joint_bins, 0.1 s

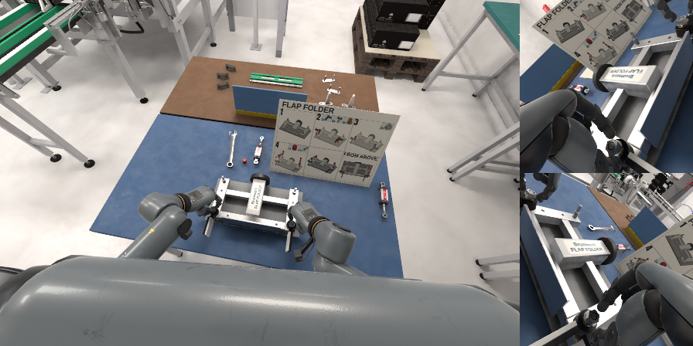R joints -15 48 -56 124 -20 -46 50, 325 -102 101, 5 0 -100, 90 43 5, 11, tips 17 27 124, 25 66 125, 6 44 75, -13 40 67. L joints -28 35 -24 123 27 -43 -13, 359 192 89, 4 -4 -100, -79 61 -5, 11, tips 17 -27 123, 25 -66 124, 6 -44 75, -13 -40 66. Torso joints 890. Base. Head 4 60. Camera 115 5 778, 50 3 -87, 7 -100 0

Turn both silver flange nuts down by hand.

149 144 116 131 156 142 106 30 128 128 128 128 128 128 128 128 128 128 128 128 128 128 128 128 128 128 128 29 128 128 128 128 128 128 128 128 128 128 128 128 128 128 128 128 128 128
